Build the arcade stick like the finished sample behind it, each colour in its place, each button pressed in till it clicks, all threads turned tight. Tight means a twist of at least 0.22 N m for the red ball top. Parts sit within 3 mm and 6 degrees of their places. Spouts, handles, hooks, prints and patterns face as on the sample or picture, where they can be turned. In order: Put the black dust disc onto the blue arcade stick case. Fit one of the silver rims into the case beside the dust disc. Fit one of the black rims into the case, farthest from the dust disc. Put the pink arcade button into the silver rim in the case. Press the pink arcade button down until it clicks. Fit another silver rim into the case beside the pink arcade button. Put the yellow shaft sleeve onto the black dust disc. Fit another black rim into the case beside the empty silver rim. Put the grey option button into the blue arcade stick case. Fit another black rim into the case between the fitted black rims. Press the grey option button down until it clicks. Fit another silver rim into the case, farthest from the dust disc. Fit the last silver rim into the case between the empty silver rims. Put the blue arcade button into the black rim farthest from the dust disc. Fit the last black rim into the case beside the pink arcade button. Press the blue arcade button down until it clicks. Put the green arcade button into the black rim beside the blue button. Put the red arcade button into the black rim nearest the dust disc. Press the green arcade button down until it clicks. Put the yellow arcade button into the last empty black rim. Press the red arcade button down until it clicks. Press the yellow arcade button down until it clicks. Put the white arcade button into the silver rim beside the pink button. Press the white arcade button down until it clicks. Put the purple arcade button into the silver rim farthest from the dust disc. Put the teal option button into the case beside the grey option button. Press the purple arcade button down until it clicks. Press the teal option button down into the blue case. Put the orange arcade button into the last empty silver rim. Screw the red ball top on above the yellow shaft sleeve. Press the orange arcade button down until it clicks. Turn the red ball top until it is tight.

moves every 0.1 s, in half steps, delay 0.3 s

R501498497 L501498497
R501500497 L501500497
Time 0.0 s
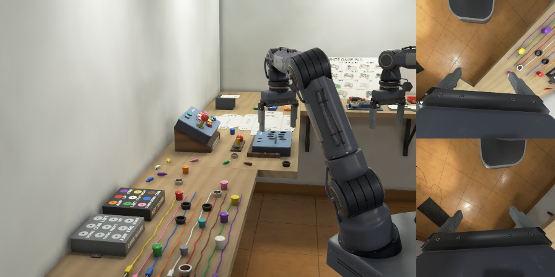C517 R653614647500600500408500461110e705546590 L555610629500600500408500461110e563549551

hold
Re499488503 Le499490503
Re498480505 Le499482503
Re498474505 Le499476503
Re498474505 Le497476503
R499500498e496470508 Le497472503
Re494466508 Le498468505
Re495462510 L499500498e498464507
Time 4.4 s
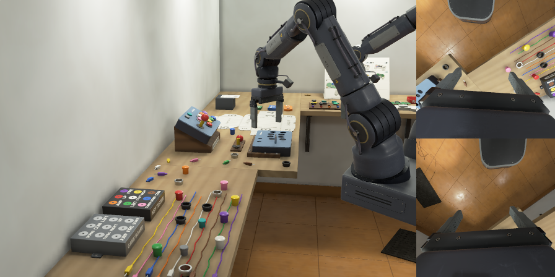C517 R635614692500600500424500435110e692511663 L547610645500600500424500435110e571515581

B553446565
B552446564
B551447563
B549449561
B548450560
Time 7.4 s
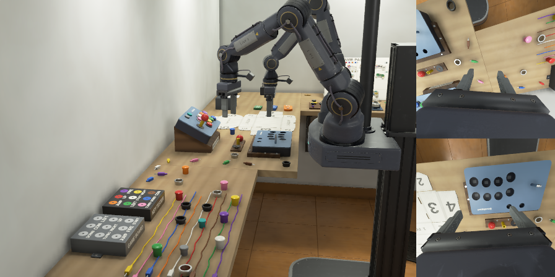C517 R570633780500600500480500402110e618513778 L517612691500600500444500417055e568518642

L513512568500538500500
L513514568501538502500
L515516567500538500500
L514518565500536500500
L514518565500536500500
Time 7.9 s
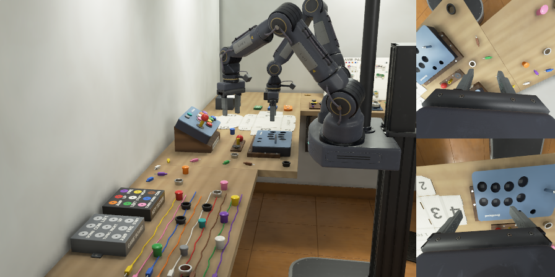C517 R573639785500600500480500402110e616515780 L520615708500600500419500441055e562522652

L514520565503536501500
L515520567503538501500
L512522566502536499500
L515522567500538500500
L513524563500536500500
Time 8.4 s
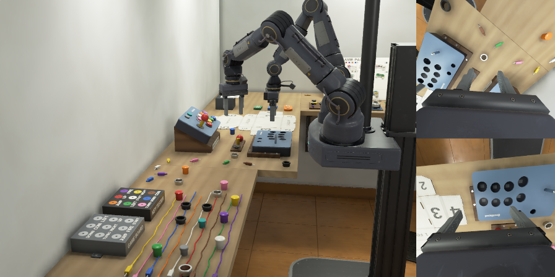C517 R573639785500600500480500402110e617515780 L524620726500600500404500471055e558529664

L513524561501536502500
L511524556501532502500
L509518545502526499500
L509512533502520499500
L504506518
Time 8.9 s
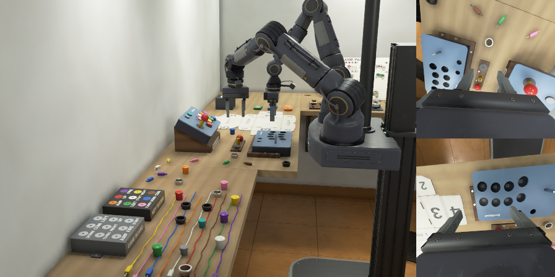C517 R573639785500600500480500402110e617514780 L527627744500600499400500504055e555538677

L504502507501506502500
hold
L502498499
hold
hold
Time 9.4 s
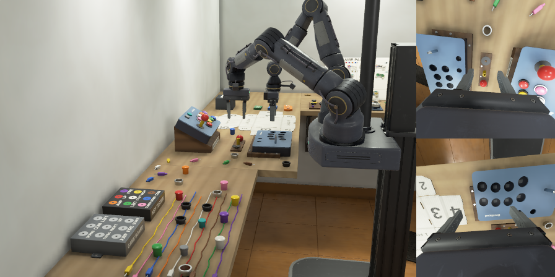C517 R573639785500600500480500402110e617514780 L528630752500600500402500519055e555543683

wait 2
R501498497 L501498496
R501496496
L501498496
R501498497
hold
